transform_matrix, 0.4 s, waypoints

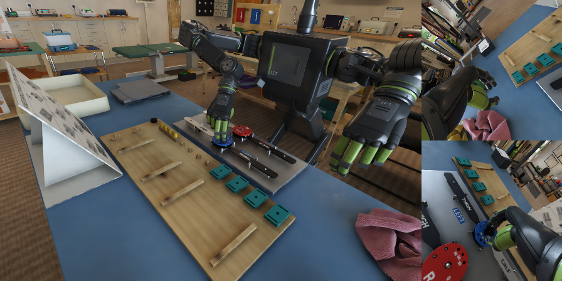R 456 26 62, 0 -1 -100, 87 49 0, 18, tips 15 31 124, 24 65 125, 6 63 125, -10 40 60, -21 40 55. L 479 391 181, 0 1 -100, -100 -1 0, 24, tips 15 -27 125, 24 -67 125, 6 -67 125, -10 -40 66, -21 -39 60. Base. Camera 906 457 440, -57 -62 -55, -76 65 4
right matrix: -0.495 0.869 0.003 0.456 0.869 0.495 -0.005 0.026 -0.006 0.000 -1.000 0.062; gripper: 0.018; thumb: 0.015 0.031 0.124; index: 0.024 0.065 0.125; middle: 0.006 0.063 0.125; ring: -0.010 0.040 0.060; little: -0.021 0.040 0.055
left matrix: 0.008 -1.000 -0.001 0.479 -1.000 -0.008 0.008 0.391 -0.008 0.001 -1.000 0.181; gripper: 0.024; thumb: 0.015 -0.027 0.125; index: 0.024 -0.067 0.125; middle: 0.006 -0.067 0.125; ring: -0.010 -0.040 0.066; little: -0.021 -0.039 0.060
base: 0.000 0.000 0.000

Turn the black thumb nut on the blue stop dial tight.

right matrix: 0.344 0.939 0.001 0.455 0.939 -0.344 -0.006 0.027 -0.006 0.003 -1.000 0.062; gripper: 0.003; thumb: 0.017 0.050 0.117; index: 0.022 0.054 0.122; middle: 0.006 0.054 0.121; ring: -0.010 0.041 0.058; little: -0.021 0.040 0.052
left matrix: 0.008 -1.000 -0.002 0.479 -1.000 -0.008 0.008 0.392 -0.008 0.002 -1.000 0.180; thumb: 0.015 -0.027 0.124; little: -0.021 -0.039 0.059
